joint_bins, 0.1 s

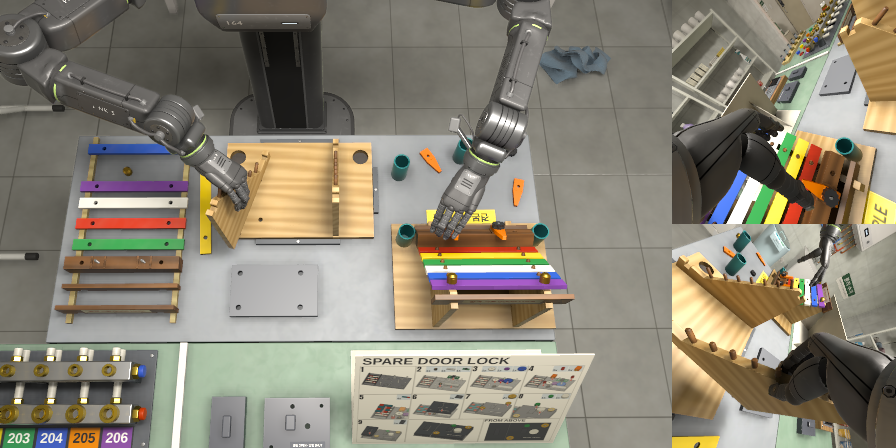R joints 103 44 -102 116 79 -45 1, 497 -53 202, 28 -7 -96, 30 95 2, 8, tips 13 26 105, 17 46 106, 6 46 105, -10 63 102, -23 65 92. L joints 119 77 -119 99 105 -46 -19, 535 369 210, 10 0 -99, -82 56 -9, 81, tips 13 10 103, 18 -89 104, 3 -90 105, -11 -90 102, -24 -88 86. Torso joints 698. Base. Camera 931 145 1246, -34 1 -94, 0 100 0

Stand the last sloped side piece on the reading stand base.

127 128 129 132 132 129 117 0 128 128 128 128 128 128 128 128 128 128 128 128 128 128 128 128 128 128 128 128 128 128 255 128 128 128 128 128 128 128 128 128 128 128 128 128 128 128 128 128 128 128
